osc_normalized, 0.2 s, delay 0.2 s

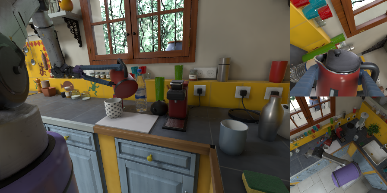R 729 126 272, 34 -92 -17, -40 -31 86, 131. Camera -69 -372 404, 89 35 -29, 36 -93 -5

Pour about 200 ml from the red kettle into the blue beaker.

[0.017, 0.102, 0.181, 0.164, -0.140, 0.009, -0.28]
